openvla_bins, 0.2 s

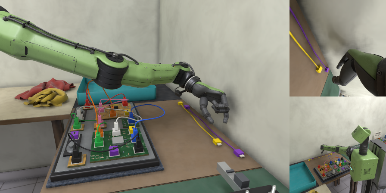R 240 76 630, 2 82 -58, 100 -3 0, 16, tips 15 25 124, 15 69 125, 7 43 74, -10 40 66. Base. Camera 359, -1 -95 -32

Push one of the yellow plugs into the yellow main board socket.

129 140 132 127 121 128 42 128 128 128 128 128 128 128 128 128 128 128 128 128 128 128
